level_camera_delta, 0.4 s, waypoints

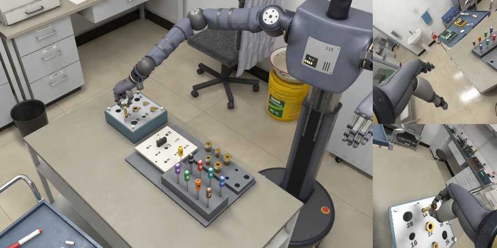R -271 1148 1336, -1 100 0, -100 -1 -1, 5, tips 16 32 124, 15 61 126, 6 45 63, -10 43 56, -22 42 51. L 492 803 825, 0 100 0, 75 0 67, 96, tips 15 12 123, 21 -106 124, 4 -106 125, -13 -107 122, -28 -104 102. Base. Camera 2143, 0 69 73, 100 0 0

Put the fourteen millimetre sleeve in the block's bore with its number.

R501520499501500502495t502514496i502486495m500500500r500500500l500500500 L500500500 B500500500
